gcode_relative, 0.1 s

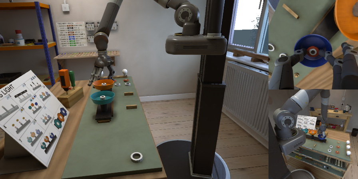R 563 24 114, 0 0 -100, 57 82 0, 37, tips 0 -33 176, 30 100 175, 0 28 178, -30 102 174. Base. Camera 124 1091 476, 21 -91 -35, -98 -21 -3

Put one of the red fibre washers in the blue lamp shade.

G91 G1 X-0.2 Y-0.2 Z-0.7 A0.0 B0.0 C0.0 S21.8
